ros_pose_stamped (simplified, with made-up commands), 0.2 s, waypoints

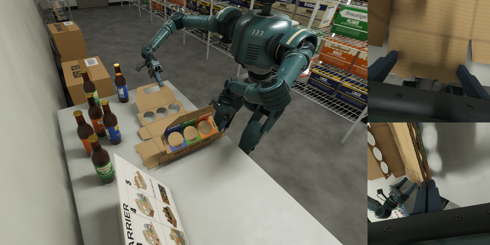R 455 -241 915, 0 79 -61, -1 -61 -79, 1. L 337 94 833, 42 -2 -91, -6 -100 0, 108. Base. Camera 866 687 1507, -39 -65 -65, -86 51 1
right_pose: {position: {x: 0.4549, y: -0.2406, z: 0.9147}, orientation: {x: -0.897, y: 0.003, z: 0.000, w: 0.441}}
right_gripper: {position: 0.0012}
left_pose: {position: {x: 0.3368, y: 0.0936, z: 0.8331}, orientation: {x: 0.976, y: -0.028, z: 0.215, w: 0.005}}
left_gripper: {position: 0.1081}
base: {forward: 0.0000, left: 0.0000, turn_left: 0.000}

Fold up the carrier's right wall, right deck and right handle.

right_pose: {position: {x: 0.4550, y: -0.2408, z: 0.9141}, orientation: {x: -0.898, y: 0.005, z: 0.002, w: 0.440}}
right_gripper: {position: 0.0005}
left_pose: {position: {x: 0.3354, y: 0.0985, z: 0.8140}, orientation: {x: 0.976, y: -0.008, z: 0.218, w: -0.002}}
base: {forward: 0.0000, left: 0.0001, turn_left: 0.000}
